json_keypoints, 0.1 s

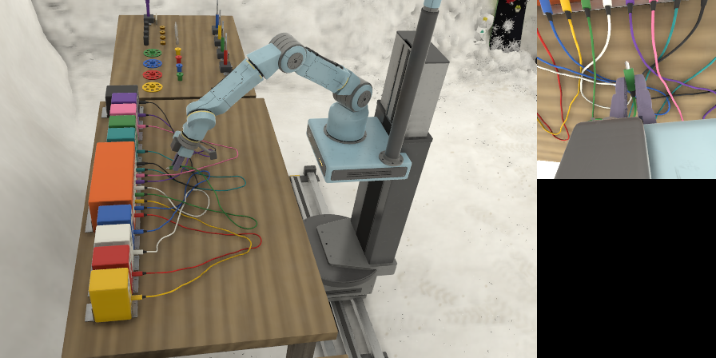R 710 260 105, 42 7 -90, 15 -99 -1, 11. Base. Camera 722 1632 1138, -18 -77 -62, -98 17 7
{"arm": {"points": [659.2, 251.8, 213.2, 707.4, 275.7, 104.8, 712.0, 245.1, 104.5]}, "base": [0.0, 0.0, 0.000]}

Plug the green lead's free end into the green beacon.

{"arm": {"points": [659.2, 252.9, 213.2, 708.2, 271.3, 104.7, 711.2, 251.6, 104.6]}, "base": [0.0, -11.3, 0.000]}
